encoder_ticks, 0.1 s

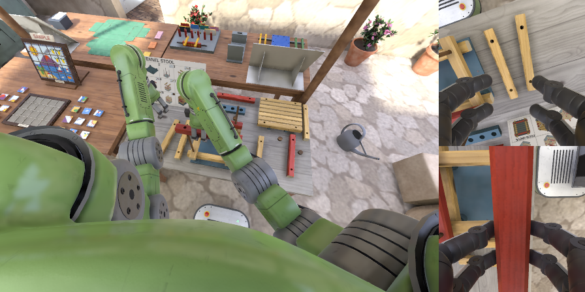R joints -46 9 62 47 108 161 -26, 418 152 339, 0 -1 -100, -100 -1 0, 27, tips 19 -20 146, 18 22 146, -18 22 146, -18 -21 145. L joints 25 -6 80 40 116 152 -17, 488 387 336, 0 0 -100, 33 95 0, 42, tips 19 29 146, 18 -29 146, -18 -29 146, -18 29 146. Torso joints 826. Base. Camera 94 15 912, 43 9 -90, 20 -98 0
1523,2149,2749,2578,3281,3878,1752,27,19,-20,146,18,22,146,-18,22,146,-18,-21,145,2329,1981,2962,2503,3369,3779,1850,42,19,29,146,18,-29,146,-18,-29,146,-18,29,146,826,0,0,2048

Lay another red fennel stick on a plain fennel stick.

1522,2148,2745,2579,3288,3868,1759,12,19,10,130,17,-22,120,-19,-21,120,-19,21,121,2329,1979,2964,2504,3368,3780,1849,43,19,29,146,18,-30,146,-18,-30,146,-18,29,146,826,0,0,2048
